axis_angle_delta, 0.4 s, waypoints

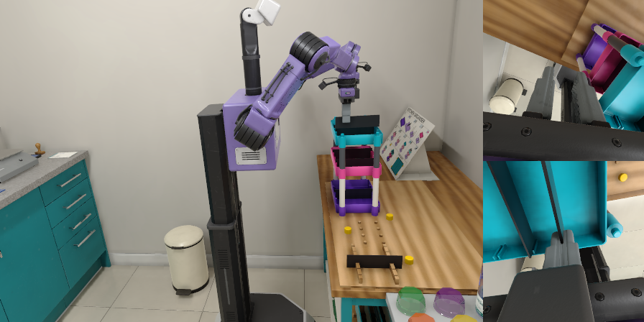R 389 58 1201, -1 0 -100, 0 -100 0, 2. L 440 360 1218, 0 -1 -100, 24 -97 1, 25. Base. Camera 232 -1342 1550, -17 93 -33, 98 15 -9

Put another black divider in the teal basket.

right position: 0.0 0.0 -0.8; gripper: 0.0
left position: 0.0 0.0 0.0
base: 0.0 0.0 0.0
